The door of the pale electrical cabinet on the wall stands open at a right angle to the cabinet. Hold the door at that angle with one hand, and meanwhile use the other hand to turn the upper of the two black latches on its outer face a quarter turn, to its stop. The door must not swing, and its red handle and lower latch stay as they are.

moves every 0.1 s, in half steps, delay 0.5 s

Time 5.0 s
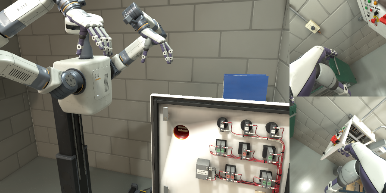C516 R457519445500600500594500465096t515488623i521606624m504606625r487607622l472604602e367515436 L511535501500600500406500535096t515512623i521394624m504394625r487393622l472396602e515509585

hold
B500496500
B500485500
B500470500
B500456500
B500446500
B500441500
B500439500
B500442501
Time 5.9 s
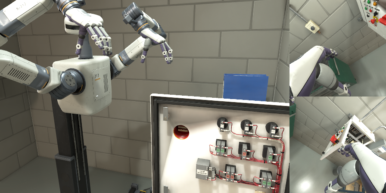C516 R456518442500600499594500465096t515488623i521606624m504606625r487607622l472604602e365515431 L510534498500600499406500535096t515512623i521394624m504394625r487393622l472396602e513509580

B500450501
B500463500
B500477500
hold
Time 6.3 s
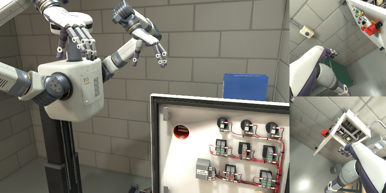C516 R447519415500600500594500465096t515488623i521606624m504606625r487607622l472604602e357515408 L500535472500600500406500535096t515512623i521394624m504394625r487393622l472396602e505509557

hold
hold
hold
hold
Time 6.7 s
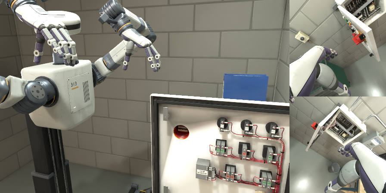C516 R440519399500600501594500465096t515488623i521606624m504606625r487607622l472604602e351515392 L494535455500600501406500535096t515512623i521394624m504394625r487393622l472396602e499509541

hold
hold
hold
hold
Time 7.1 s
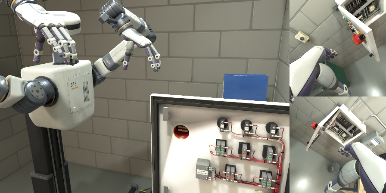C516 R442518402500600500594500465096t515488623i521606624m504606625r487607622l472604602e351515392 L495534458500600500406500535096t515512623i521394624m504394625r487393622l472396602e499509541

hold
hold
Li501500500r500511501l500502501
Li502500500m501500500r500542494l502524507
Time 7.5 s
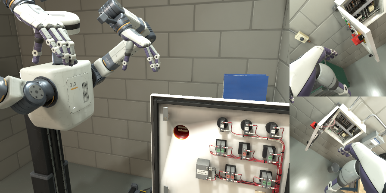C516 R441519400500600500594500465096t515488623i521606624m504606625r487607622l472604602e351515392 L494535456500600500406500535096t515512623i521394624m504394625r487393622l472396602e499509541

Li502500500m502500500r502563467l506554496
Lr503550448l507561468
Lr502523457l505538455
Ll501511465
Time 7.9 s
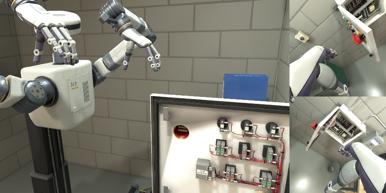C516 R441518401500600500594500465096t515488623i521606624m504606625r487607622l472604602e351515392 L495534457500600500406500535096t515512623i521394624m504394625r487396622l472396603e499509541

Ll500500486
Rt500501500i500499500m500499500r500499500l500499500 Lt500499500i501501500m500501500r500499495l500499494
R504500498496492497500t500512501i500488501m500488500r500488500l500491505 L502502499494500501500t500488501i500515501m500512500e502498512
R510500501491482496500t500512501i500486501l500492504 L505504502486502503500i500515501e504496532
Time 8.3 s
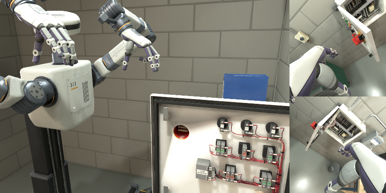C516 R441519401500600500594500465096t515488623i521606624m504606625r487607622l472604602e351515392 L495535457500600500406500535096t515512623i523394624m506394625r490460575l479462577e499509541

R523500505485472493500t500514501i500487501m500488500r500489500 L512508505476502506500t500486501i500513500m500512500
R540500510480466493500t500513500i500488500m500488500r500488500l501489503 L518512504472504506500t500488500i500511500m500512500
R559500511479462491500t500512500i500489500m500488500r500488500l500487502 L529520503469504506500t500487500i500512500m500512500e531536552
R576504511479462491500t500512500i500490500m500488500r500489500l500488501 L536528499469504506500t500488500i500512500m500512500e536550549
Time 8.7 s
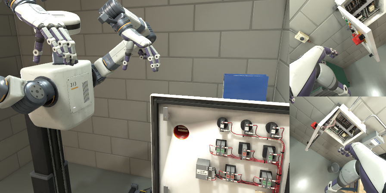C516 R441519400500600499594499467095t515492624i521601625m504603625r488603622l472602604e351516392 L495535456500600499406500535096t515509624i524399625m506397625r490460567l478461561e499508542

R589504508481462490500t500501500i500500499m500499500l500496499 L541534496468504508500t500489500i500512500m500512500e539564547
R596504509481462490500t501513498i500494499m500497499r500494500l500498499 L542536493468504508500t500490500i500512500m500512500e539572542
R599506510481462490500t500503500i500496500m500495500 L544536492467504507500t500491500i500505500m501512500
R599508510480462488500m500495500 L543538490469502506500t500491500i500505500m501505500
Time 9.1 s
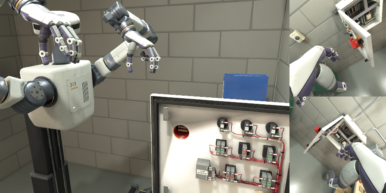C516 R448518401507599488599492488061t515509624i521584626m504586625r488586622l473586610e354516389 L497537456496598482407503537061t515492624i523417625m506414625r490460566l478461560e503512551

R599510510480462488500t500502500i500498500m500499500 L541538487469502506500t500497500m500504500
R598510508481462490500t500499500i501500500m500499500 L539538483470504507500t500496500
R599514505479462491500i500501500 L538538482468504508500t500493498i500504499m500506498r500500499l501500499
R599516505480462488500i500501500 L537538480467504507500t500499500i500501500m500501500r501500500
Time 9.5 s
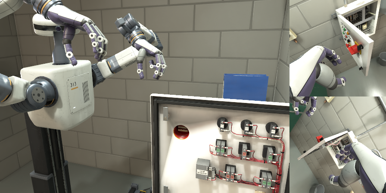C516 R466519403517596478598486515044t516520624i521577625m504580625r488578622l473579609e364511388 L505543454491592462408507538034t515479624i523431625m506429626r490460566l478461560e510525559

R599520505480462488500 L535538476469502506500t500501500i500499500r501500500
R596522504481462490500 L530538472469502506500t500502501r500500501
R594526501479462491500 L526536468470504507500r499500500
R593530499481462490500 L522536465467504507500
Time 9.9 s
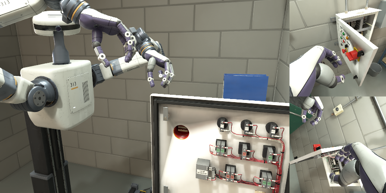C516 R486521404529591471590484541043t515518624i521576625m504577625r488577622l473579609e376506387 L512550451486582444408510538023t515472624i523434625m506434625r490460566l479461560e514538566

R592538497480462488500 L520534462467504507500
R588546495480462488500 L516534459467502507500
R580556493479462491500 L512530455470502507500
R572564490479462491500 L506528453470504507500
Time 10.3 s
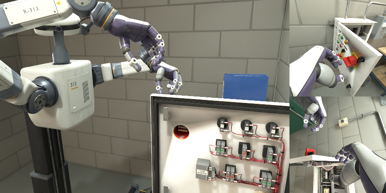C516 R505525405542585468575486564044t515517624i521576625m504577625r488577622l473579609e391506385 L518557445481568429408514538024t515473624i523434625m506434625r490460566l479461559e516551568

R560566490481464490500 L503524455472504506500
R548566487484468491500 L499522462473502505500
R535558490487478493500 L496516468481500503500
R525548491494488497500 L495510473489500501500
